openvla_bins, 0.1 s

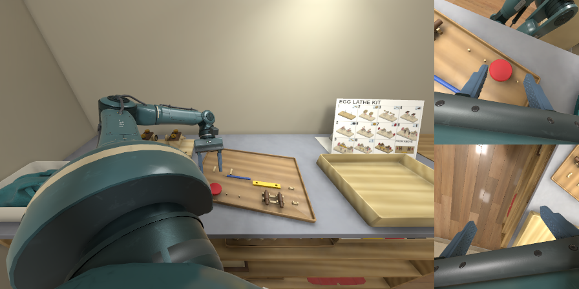R 430 92 154, 0 82 57, -54 -48 69, 110. L -23 99 563, 12 98 -18, -99 9 -14, 62. Base. Head 57 34. Camera 497, 0 -83 -56

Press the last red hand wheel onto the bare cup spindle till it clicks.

128 128 128 128 128 128 255 128 128 128 128 128 128 144 129 126 128 128 128
